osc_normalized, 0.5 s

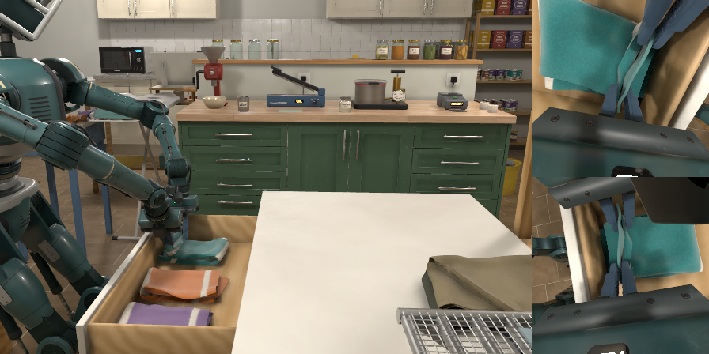R 446 -35 739, 4 51 -86, 100 0 5, 7. L 464 52 722, 5 -12 -99, -100 1 -5, 14. Base. Camera 794 -1320 1312, -5 96 -28, 100 5 0

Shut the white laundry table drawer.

[0.000, 0.000, 0.010, 0.000, -0.005, 0.000, 0.60, -0.025, -0.002, 0.015, 0.000, -0.005, -0.001, 0.52, 0.000, 0.000, 0.000]
